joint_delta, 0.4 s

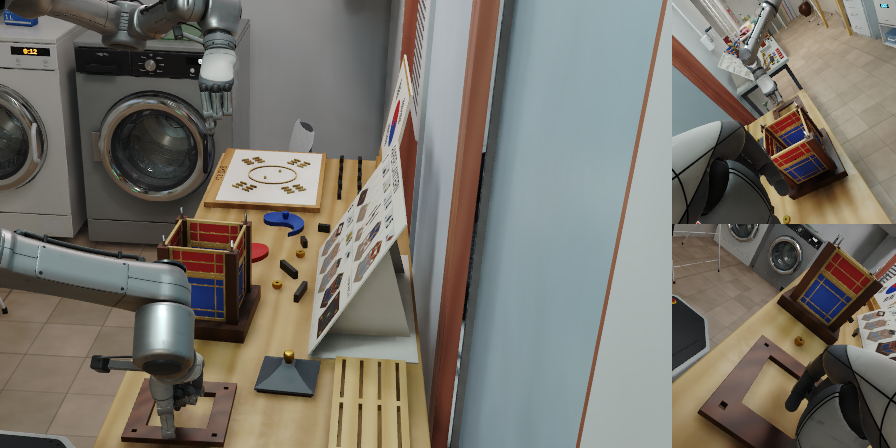R joints 38 59 -59 80 110 -58 -84, 553 -359 35, 0 0 -100, -6 100 0, 26, tips 15 22 122, 17 79 123, 7 47 80, -11 43 71. L joints 23 62 -18 131 90 -76 -25, 481 249 292, 0 0 -100, -17 98 0, 17, tips 15 -27 134, 16 -75 136, 7 -46 80, -11 -44 71. Torso joints 851. Base. Camera 848 -1397 842, -6 91 -41, 100 9 4

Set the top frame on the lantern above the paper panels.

R500495500494498500498501t500501500i499501501m500500500r500500500 L500500500500500500500501t500500500i500500500m500500500r500500499 B500500500
